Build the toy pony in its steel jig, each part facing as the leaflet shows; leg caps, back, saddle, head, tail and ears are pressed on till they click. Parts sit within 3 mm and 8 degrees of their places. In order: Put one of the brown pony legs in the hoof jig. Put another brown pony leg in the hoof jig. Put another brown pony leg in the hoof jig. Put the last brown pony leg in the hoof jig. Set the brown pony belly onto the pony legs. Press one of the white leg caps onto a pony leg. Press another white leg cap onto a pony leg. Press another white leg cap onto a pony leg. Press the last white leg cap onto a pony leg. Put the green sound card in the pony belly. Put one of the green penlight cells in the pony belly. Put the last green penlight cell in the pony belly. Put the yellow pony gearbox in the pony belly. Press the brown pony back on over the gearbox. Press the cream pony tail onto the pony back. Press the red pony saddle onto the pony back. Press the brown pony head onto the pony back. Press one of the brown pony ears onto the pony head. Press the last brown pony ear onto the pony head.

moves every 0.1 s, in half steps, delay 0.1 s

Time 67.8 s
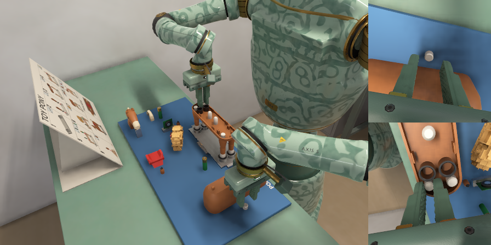C540 R508636427500600501412501453012e478591492 L532655346501600501412501452030e596588316

L500528500
L502516500
hold
hold
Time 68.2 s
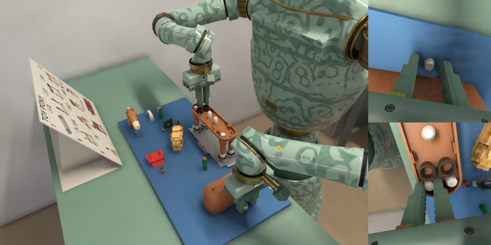C540 R508636427501600501412501453012e478591492 L532660346501600501412501452030e596590316

R502500502500500500514 L500500502500500500470
R502500502500500500507
R500500500
hold
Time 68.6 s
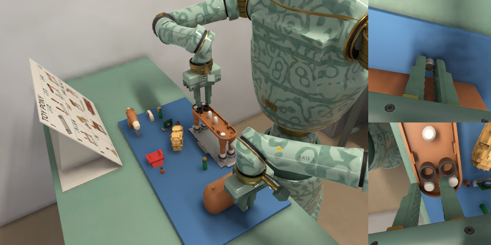C540 R508636427501600501412501453019e478591492 L532660346501600501412501452012e596590316

R500498500 L500496500
R500482500 L500478500
R500468500e497488496 L500456502
R498466500500506500500 L500430512
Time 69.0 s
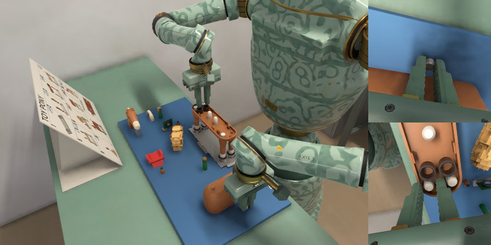C540 R508633427501600501412501453019e477589491 L532657346501600501412501452012e596588316

R492474501500514500506 L500414524
R482480503500524500500 L496412547
R474486504500530500500 L495420570
R468492503500534500500 L492434588
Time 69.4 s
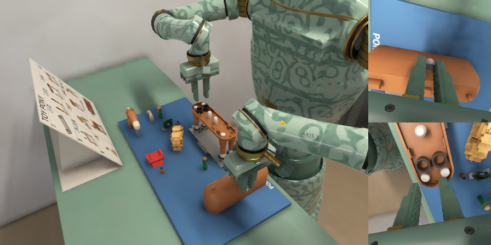C540 R506629427501600501408501461025e477588492 L532642351500600501412501452012e594581315

R466498502500538500500 L492448599
R464502504500540500500 L493460607
R464506504500538500500 L492468609
R466508504500538500500 L493478605
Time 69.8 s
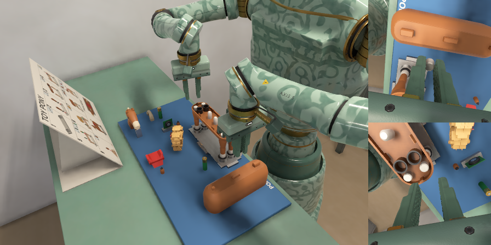C540 R498628428501600501400501491025e477588496 L530630373501600500412501452012e576571322

R466508504500538502500e500500512 L493486594
R466508502500538502500e500498510 L495498568
R466510502500538500500 L499506541
R468512501500538500500 L501508516
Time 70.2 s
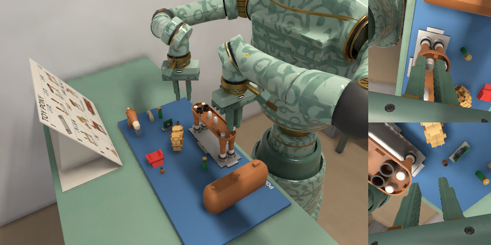C540 R490630428501600501402501519025e477589498 L528628390501600500412501452012e565569329

R470514501500538502500
R470516503500538502500 L500500502
R470518503500538500500e501504508
R472520503500538500500e501504508
